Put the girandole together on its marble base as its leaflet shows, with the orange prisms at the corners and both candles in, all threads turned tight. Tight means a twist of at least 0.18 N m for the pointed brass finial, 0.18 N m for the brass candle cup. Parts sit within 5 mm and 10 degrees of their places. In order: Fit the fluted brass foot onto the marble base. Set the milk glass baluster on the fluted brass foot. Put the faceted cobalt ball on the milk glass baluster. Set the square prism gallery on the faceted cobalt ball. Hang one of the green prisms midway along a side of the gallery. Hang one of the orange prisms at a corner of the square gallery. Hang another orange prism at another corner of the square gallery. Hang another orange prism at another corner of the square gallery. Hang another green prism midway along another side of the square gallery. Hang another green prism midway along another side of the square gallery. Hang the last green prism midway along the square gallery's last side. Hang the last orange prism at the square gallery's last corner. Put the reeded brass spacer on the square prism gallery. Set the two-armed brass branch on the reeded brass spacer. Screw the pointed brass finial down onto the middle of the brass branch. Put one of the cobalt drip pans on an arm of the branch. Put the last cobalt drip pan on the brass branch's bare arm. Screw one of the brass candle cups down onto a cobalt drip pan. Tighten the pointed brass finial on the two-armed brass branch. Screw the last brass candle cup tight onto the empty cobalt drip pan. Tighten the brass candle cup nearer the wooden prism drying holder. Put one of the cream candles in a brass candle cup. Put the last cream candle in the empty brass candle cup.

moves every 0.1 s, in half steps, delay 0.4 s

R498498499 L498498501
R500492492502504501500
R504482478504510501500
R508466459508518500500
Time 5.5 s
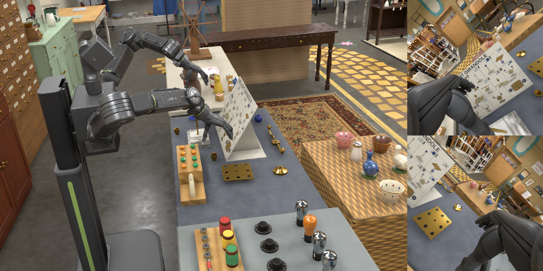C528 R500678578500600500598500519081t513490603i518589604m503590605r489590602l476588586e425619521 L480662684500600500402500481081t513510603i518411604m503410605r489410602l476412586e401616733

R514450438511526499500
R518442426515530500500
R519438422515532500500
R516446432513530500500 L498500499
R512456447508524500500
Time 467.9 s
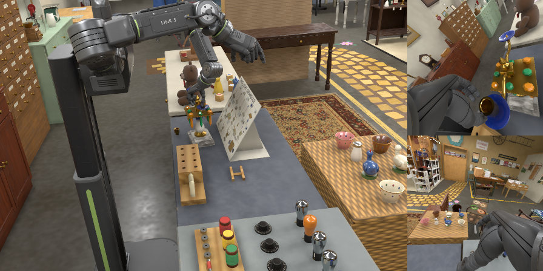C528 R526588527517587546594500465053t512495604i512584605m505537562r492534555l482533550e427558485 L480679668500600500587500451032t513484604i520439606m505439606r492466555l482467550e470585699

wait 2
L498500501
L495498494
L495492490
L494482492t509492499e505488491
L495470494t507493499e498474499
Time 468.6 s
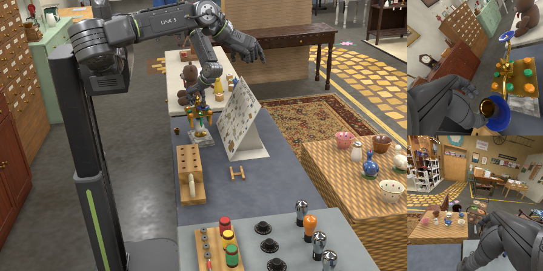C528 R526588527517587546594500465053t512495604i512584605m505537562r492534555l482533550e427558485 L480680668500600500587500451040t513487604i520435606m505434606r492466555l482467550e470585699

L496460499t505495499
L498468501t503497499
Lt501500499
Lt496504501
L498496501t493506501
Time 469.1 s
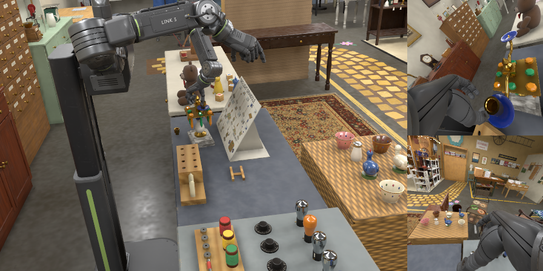C528 R526588527517587546594500465053t512495604i512584605m505537562r492534555l482533550e427558485 L479677666500600500588500452035t518482604i520435606m505434606r492466555l482467550e471584697

Lt493505501
hold
L497496503498498499500t498497500i500503500m500504500
L497484510498492499500t500496499m500503499
L498474520500482500500t501486497i499507499m500507498r500500499l500500499
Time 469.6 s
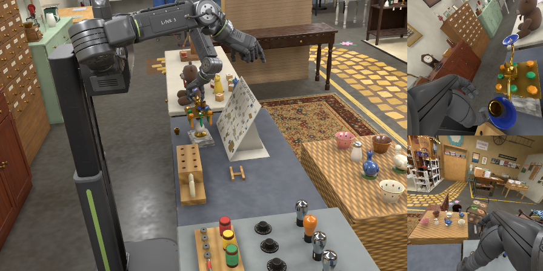C528 R526588527517587545594500465053t512495604i512584605m505537562r492534555l482533550e427558485 L480674666500600500588500452037t517484604i520435606m505434606r492466555l482467550e470581698

L499474539500464500500t500498500i500502500m500502500r500500501l501500500
L497484558500446500500t500491499i499505499m500505499r500500499l500500499e461492553
L497492572500432500500t499505501i500499500m500500501r500500501l500500501
L497498580500426500500
L496498582500422500500
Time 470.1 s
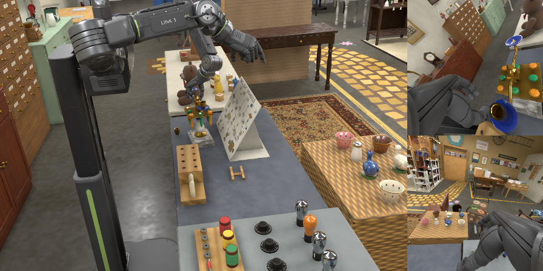C528 R526588527517587546594500465053t512495604i512584605m505537562r492534555l482533550e427558485 L479671667500600500590500457026t513478603i520440605m505439604r492466555l482467550e469580700

L496500582500422500500
L496500582500420500500e434512560
L496504582500422500500e437510552
L496520576501428498500e446520542
L497542566502438499500e454538534
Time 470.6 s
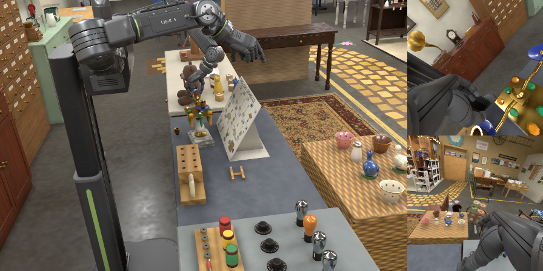C528 R526588527517587546594500465053t512495604i512584605m505537562r492534555l482533550e427558485 L479670680500600500600500498029t512481604i519440605m505440605r492466556l482467550e459580713

L496560547502456501500e475550520
Re500496500 L497568530502472501500e491554508
L497564516500486500500e502550499
L498554508e506542495
L498536501
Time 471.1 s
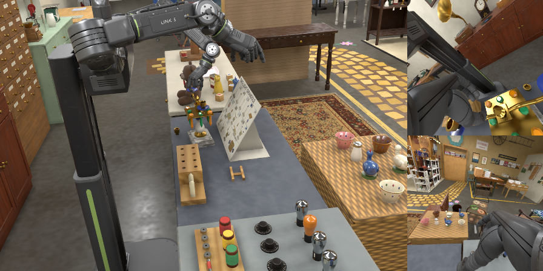C528 R526588527517587545594500465053t512495604i512584605m505537562r492534555l482533550e427558485 L479674696500600500586500550030t512482604i519439605m505440605r492466556l482467550e447584723

hold
L496508499501500498500
hold
hold
hold
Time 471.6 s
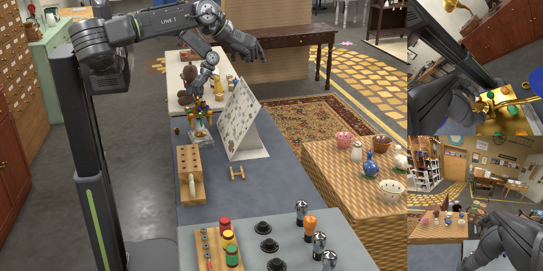C528 R526588527517587545594500465053t512495604i512584605m505537562r492534555l482533550e427558485 L479685699499600500581501558030t512482604i519439605m505440605r492466556l482467550e446593724

L501500502497500503500t500498500i500502500m500503500
L503502503496500505500t500496500i500504500m500505500
Lt500496500m500505500
L499504502t500496500i500504500
L499504502i500501500m500502499
L498506501t501489498i500505499m500506498r500500498l500500498
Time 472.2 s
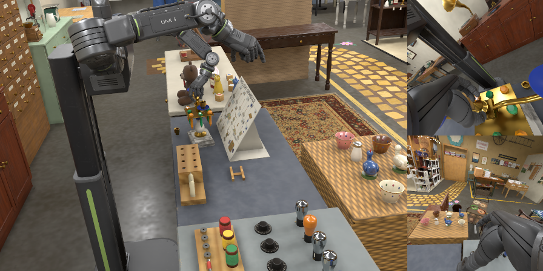C528 R526588527517587545594500465053t512495604i512584605m505537562r492534555l482533550e427558485 L479685699500600500581500558029t512481604i519440605m505440605r492466556l482467550e446593723

Lt500501500i501500500m500501500r500500499l501500500
Lt501494498i500504499m500503499r500500499l500500499
Li500502500r500500498l501500498
Lt500495499m500503499
L498498499t500497500r500500498
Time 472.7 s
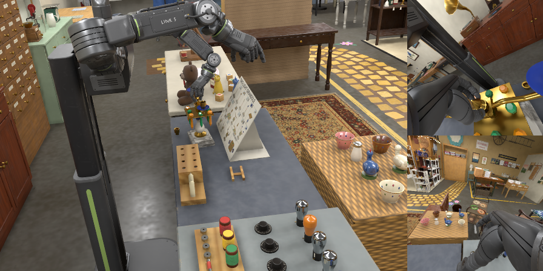C528 R526588527517587545594500465053t512495604i512584605m505537562r492534555l482533550e427558485 L480686700498600498581503558019t513476604i519444605m505446605r492466556l482467550e447595723

Lt500498500r500500498l500500498
Lm500502500
Lt500499500m500501500r500499500l501500500
L498500499t500500499i500499500m500499500r500500501l500500501
Lt500501500m500498500
Li500499500
hold
Li500499500m500499500r500500501l500500501
Lt500502500i500498500m500498500r500500502
L498500501l500500501
